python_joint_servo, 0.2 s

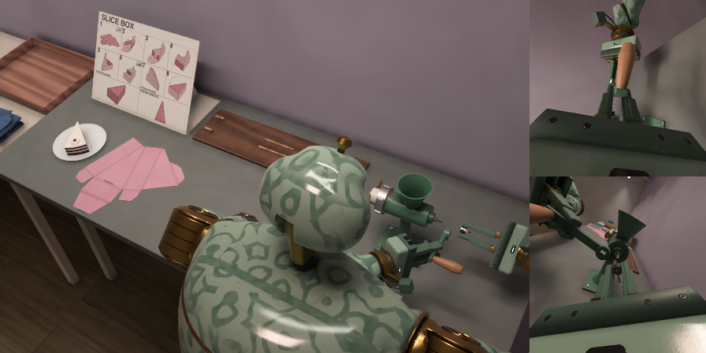R joints 40 29 -32 62 -78 96 -163, 514 -135 1011, -1 100 0, 77 1 64, 15. L joints 43 16 -84 119 -8 -76 7, 412 -99 1033, 82 -54 -20, -22 2 -98, 16. Torso joints 391. Base. Camera -385 -302 2119, 54 44 -72, 55 -83 -9
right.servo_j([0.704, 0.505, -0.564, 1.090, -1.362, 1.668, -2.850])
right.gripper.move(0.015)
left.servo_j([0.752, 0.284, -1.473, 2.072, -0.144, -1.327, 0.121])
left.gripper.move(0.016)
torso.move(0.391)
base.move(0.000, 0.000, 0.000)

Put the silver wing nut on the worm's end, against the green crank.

right.gripper.move(0.000)
left.servo_j([0.758, 0.291, -1.470, 2.063, -0.149, -1.309, 0.126])
left.gripper.move(0.000)
